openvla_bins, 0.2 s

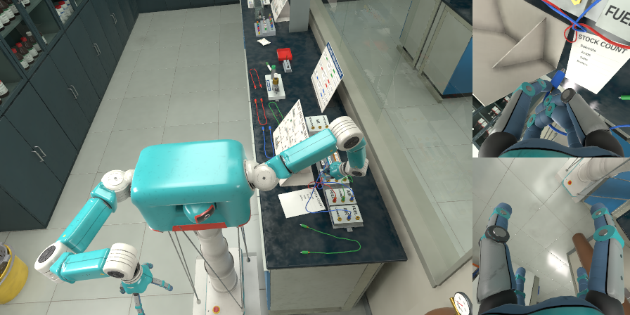R -275 403 932, 9 66 74, 100 -8 -5, 126, tips 0 -73 123, 72 0 123, 0 72 123, -72 0 123. L 427 75 1477, -43 18 89, 77 58 25, 0, tips 0 -17 96, 8 0 123, 0 17 68, -8 0 123. Base. Camera 2226, -8 -66 -74

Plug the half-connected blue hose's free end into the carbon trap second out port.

128 128 128 128 128 128 255 128 128 128 128 128 128 128 128 128 128 128 128 138 123 136 128 125 143 0 128 128 128 128 128 128 128 128 128 128 128 128 128 128 128
